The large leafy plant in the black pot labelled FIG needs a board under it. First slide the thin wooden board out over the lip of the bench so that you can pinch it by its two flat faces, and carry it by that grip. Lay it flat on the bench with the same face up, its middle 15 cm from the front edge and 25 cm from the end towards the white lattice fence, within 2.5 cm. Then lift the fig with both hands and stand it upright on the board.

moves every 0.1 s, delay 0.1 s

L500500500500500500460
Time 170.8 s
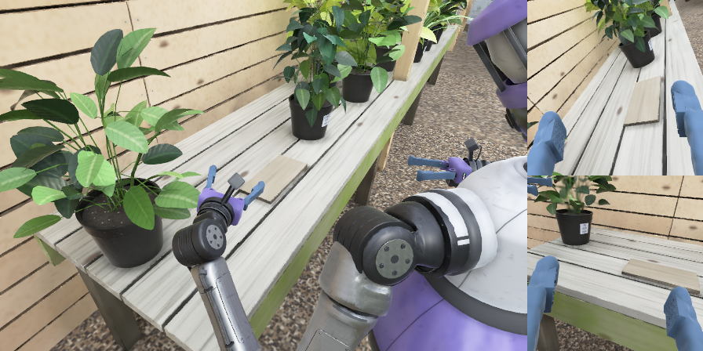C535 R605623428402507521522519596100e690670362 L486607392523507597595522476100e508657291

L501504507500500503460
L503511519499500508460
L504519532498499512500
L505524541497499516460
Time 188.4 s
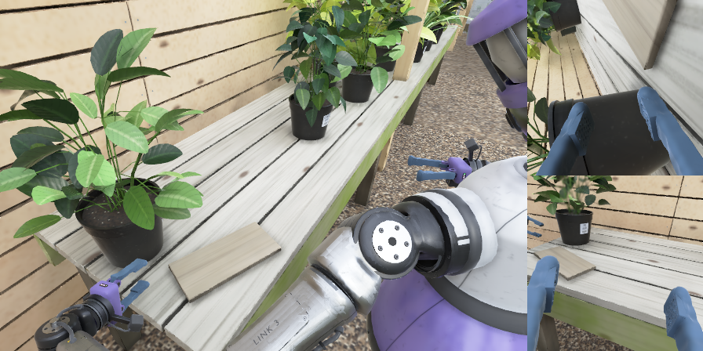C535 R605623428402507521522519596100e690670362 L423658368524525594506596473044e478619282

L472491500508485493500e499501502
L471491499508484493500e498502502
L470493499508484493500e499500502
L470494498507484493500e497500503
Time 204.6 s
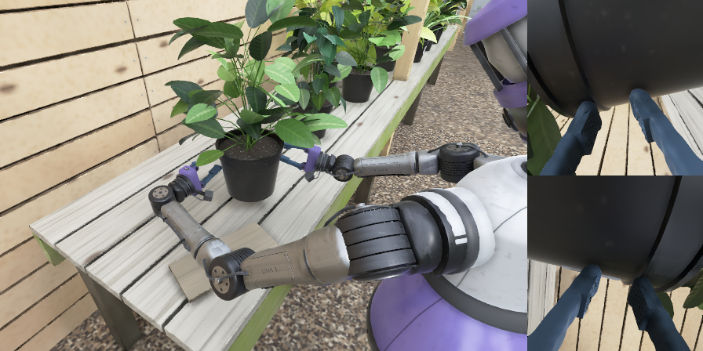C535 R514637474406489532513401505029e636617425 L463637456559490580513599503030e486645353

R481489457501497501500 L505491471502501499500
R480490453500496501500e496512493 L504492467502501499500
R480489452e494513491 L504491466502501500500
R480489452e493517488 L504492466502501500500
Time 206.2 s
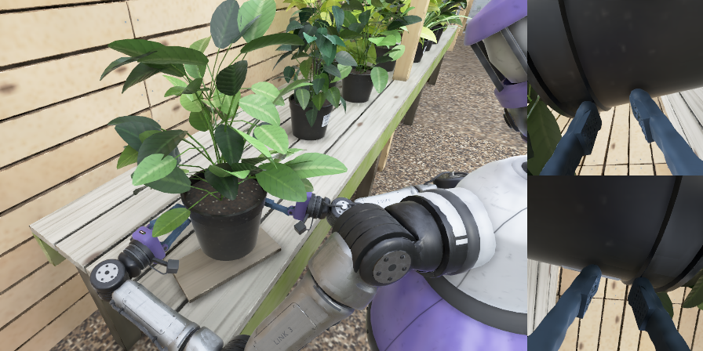C535 R499638413404489525513401505029e631634413 L449637391553489584513599504030e490652307

R487504475500496501500 L510507493
R489507481 L511511499e506504498
R489507485 L511510504
R490505487 L512508505
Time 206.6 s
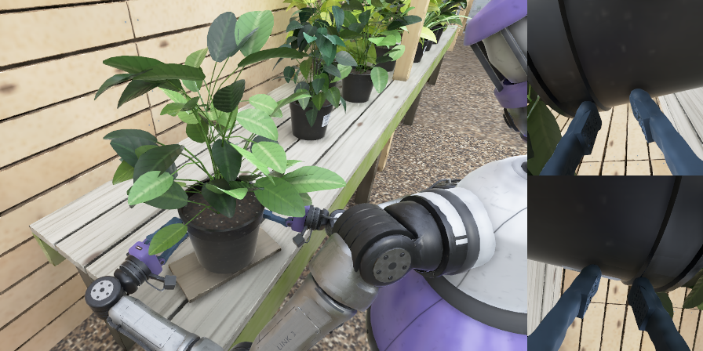C535 R498644411404488524513401506029e630638409 L449643388553489584513599505030e491653306

R490503488 L512506506
R490502488 L512505506501502499500
R490501488e490503489 L512505506
R490498488e490503490 L512502506
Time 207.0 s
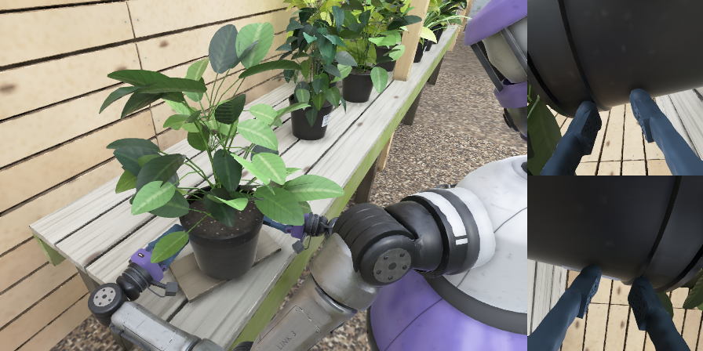C535 R498649410404488524514401505029e630640407 L449648388552489584513599505030e492653306

R490497489500498500500e490501492
hold
hold
R496497492500498500531 L507499506501502500530
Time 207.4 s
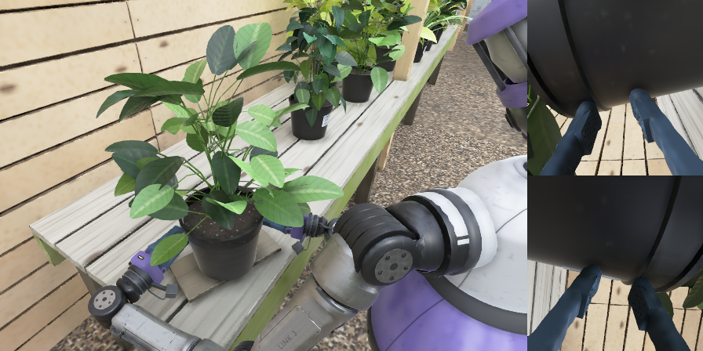C535 R498649410404488524513401505029e629641406 L449648388552488584513599505030e492653307

R500497494 L502499504
R504498497 L497499502
R507499501 L492501499
R510501504 L489501496
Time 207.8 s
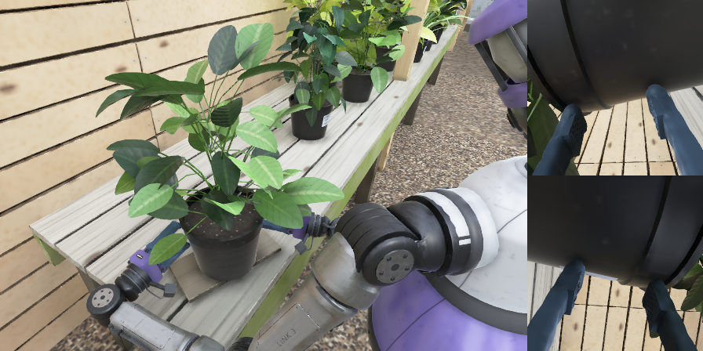C535 R500649410403488522513401506060e632641407 L446649388554488583514599506060e490652308

R514499503 L489500493500499500500
R518499499 L491499487500497500500
R522500497 L491500480500495500500
R533500493 L489500469500493500500
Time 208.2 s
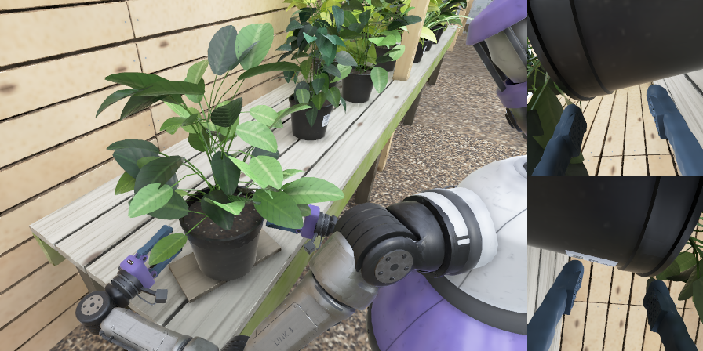C535 R508649409403488522513401506060e639642410 L443649382550488586513599506060e489651306

R543499491 L487499459500490500500
R547499489 L486499454500489500500
R545499489 L486500455500489500500
R536500492 L488500464500491500500
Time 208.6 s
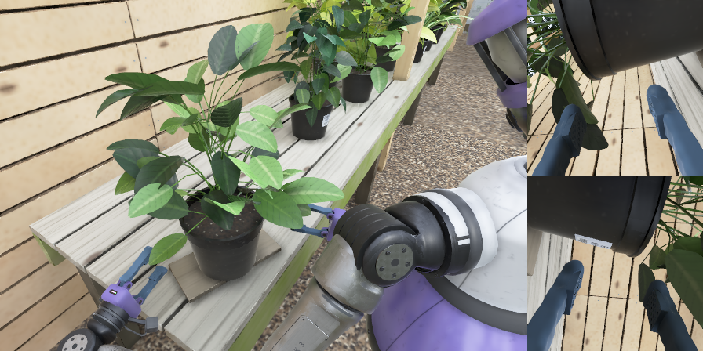C535 R527649405403489522513401506060e657645415 L436648363536488593512599508060e495651296

R525500495500500501500 L492500475500494500500e506497486
R513499497 L496500488500497500500
L498500497
hold
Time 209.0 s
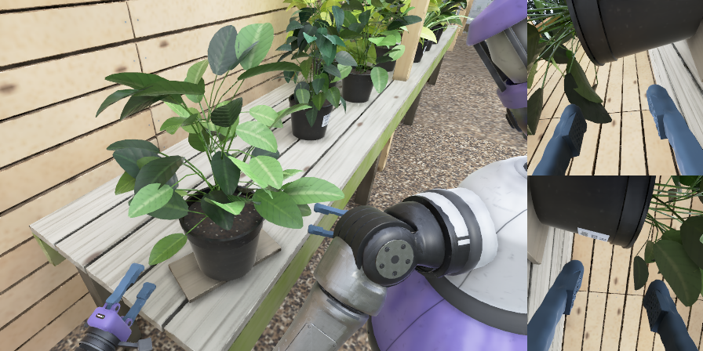C535 R534648403403488522513401506060e664645415 L434649356530488595511599508060e496650292

hold
hold
hold
L500500500
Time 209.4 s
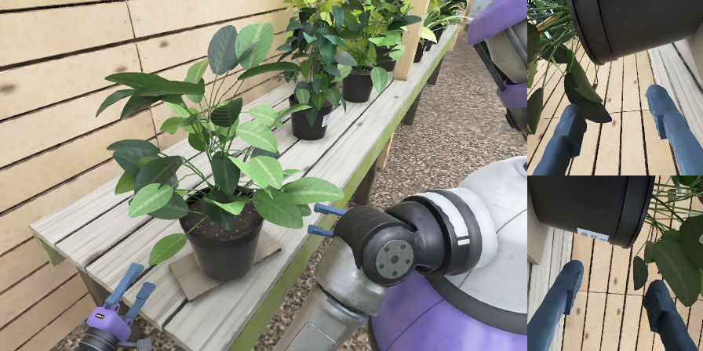C535 R534648403403488522514401506060e663645415 L434648356531488595512599508060e496650292

hold
hold
hold
hold
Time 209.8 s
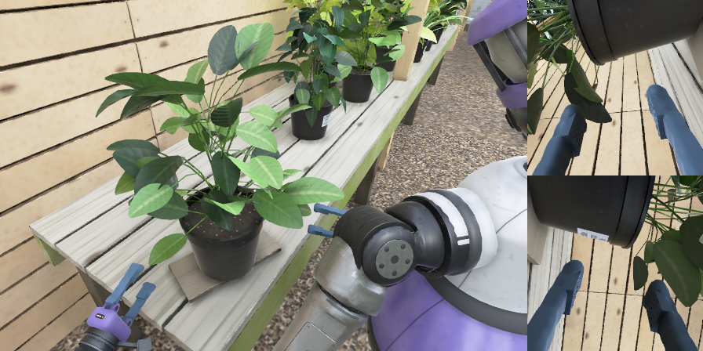C535 R534648403403488522514401506060e663645415 L434648356531488595512599508060e496650292

done
